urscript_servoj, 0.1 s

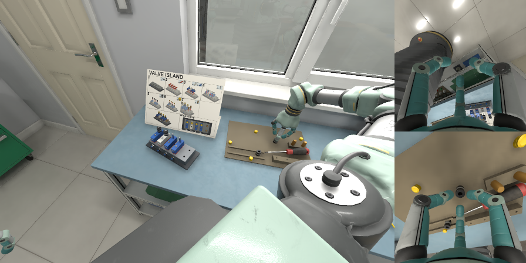R joints 72 99 -98 84 -105 76 -24, 249 -686 829, 0 0 -100, -97 24 0, 30, tips 0 -23 146, 20 11 146, -20 11 147. L joints 87 62 -83 125 -127 117 55, 391 289 960, -1 1 -100, 86 51 0, 41, tips 0 28 146, 25 -14 147, -25 -15 147. Torso joints 354. Base. Head -38 46. Camera 88 -51 1390, 55 -43 -72, -61 -79 0
servoj([1.2610, 1.7269, -1.7166, 1.4584, -1.8368, 1.3215, -0.4234]) # right
rq_move(201) # right
set_thumb([0.000, -0.023, 0.146]) # right
set_index([0.020, 0.011, 0.146]) # right
set_middle([-0.020, 0.011, 0.147]) # right
servoj([1.5228, 1.0757, -1.4412, 2.1882, -2.2236, 2.0420, 0.9636]) # left
rq_move(181) # left
set_thumb([0.000, 0.028, 0.146]) # left
set_index([0.025, -0.014, 0.147]) # left
set_middle([-0.025, -0.015, 0.147]) # left
set_torso([0.354])
set_base([0.000, 0.000, 0.0000])
set_head([-0.6581, 0.7981])

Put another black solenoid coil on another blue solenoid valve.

servoj([1.2547, 1.7163, -1.7372, 1.4432, -1.8162, 1.2914, -0.4306]) # right
rq_move(193) # right
set_thumb([0.000, -0.026, 0.146]) # right
set_index([0.023, 0.013, 0.146]) # right
set_middle([-0.022, 0.013, 0.147]) # right
rq_move(180) # left
set_middle([-0.026, -0.015, 0.147]) # left
set_base([0.000, 0.000, -0.0002])
